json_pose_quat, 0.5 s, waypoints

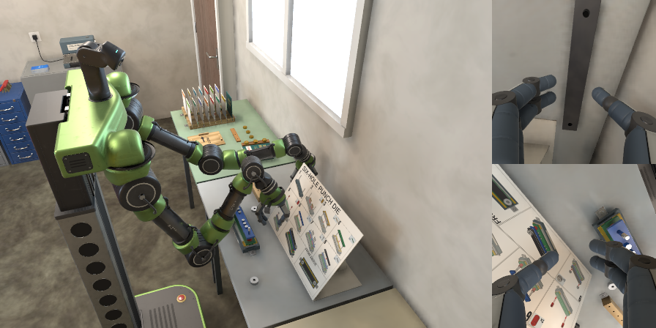R 516 -191 982, 0 0 -100, -85 52 0, 38, tips 0 -28 145, 12 27 147, -12 27 147. L 779 80 884, -1 0 -100, 100 6 -1, 44, tips 0 31 146, 12 -30 147, -12 -30 147. Base. Camera 131 -1116 1935, 25 78 -57, 95 -32 -2
{"right": {"position": [0.516, -0.191, 0.982], "rotation": [0.001, -0.490, 0.871, 0.002], "gripper": 0.038, "thumb": [0.000, -0.028, 0.145], "index": [0.012, 0.027, 0.147], "middle": [-0.012, 0.027, 0.147]}, "left": {"position": [0.779, 0.080, 0.884], "rotation": [0.005, -0.687, -0.727, 0.002], "gripper": 0.044, "thumb": [0.000, 0.031, 0.146], "index": [0.012, -0.030, 0.147], "middle": [-0.012, -0.030, 0.147]}, "base": [0.000, 0.000, 0.000]}

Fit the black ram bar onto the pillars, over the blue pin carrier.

{"right": {"position": [0.516, -0.190, 0.982], "thumb": [0.000, -0.027, 0.145], "index": [0.012, 0.027, 0.146]}, "left": {"position": [0.784, 0.071, 0.853], "rotation": [0.002, -0.693, -0.721, -0.001], "thumb": [0.000, 0.030, 0.146], "middle": [-0.012, -0.029, 0.147]}}
